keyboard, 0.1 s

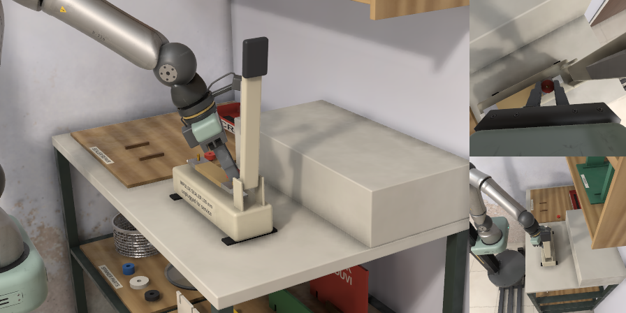R -28 533 1330, 40 91 4, 10 0 -99, 24. Base. Camera 645, -1 36 93, 100 4 0

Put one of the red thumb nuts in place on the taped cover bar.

> f2 x10
